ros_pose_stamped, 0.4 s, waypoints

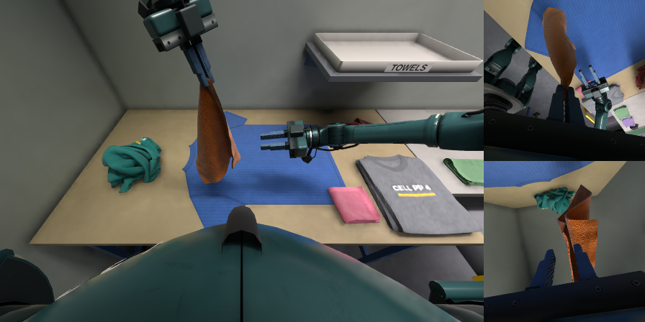R 504 -71 1044, 8 98 -20, -99 6 -10, 31. L 476 75 1253, -9 -30 -95, 67 -73 16, 4. Base. Head 0 50. Camera 106 0 1422, 64 0 -77, 0 -100 0
right_pose: {position: {x: 0.5037, y: -0.0714, z: 1.0437}, orientation: {x: -0.553, y: 0.542, z: 0.405, w: 0.487}}
right_gripper: {position: 0.0313}
left_pose: {position: {x: 0.4756, y: 0.0754, z: 1.2529}, orientation: {x: 0.925, y: 0.348, z: -0.096, w: 0.124}}
left_gripper: {position: 0.0041}
base: {forward: 0.0000, left: 0.0000, turn_left: 0.000}
head: {pan: -0.001, tilt: 0.872}

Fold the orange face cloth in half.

right_pose: {position: {x: 0.5216, y: -0.0567, z: 1.0440}, orientation: {x: -0.599, y: 0.495, z: 0.433, w: 0.456}}
right_gripper: {position: 0.0304}
left_pose: {position: {x: 0.4758, y: 0.0754, z: 1.2529}, orientation: {x: 0.924, y: 0.349, z: -0.096, w: 0.124}}
left_gripper: {position: 0.0000}
base: {forward: 0.0000, left: 0.0003, turn_left: 0.000}
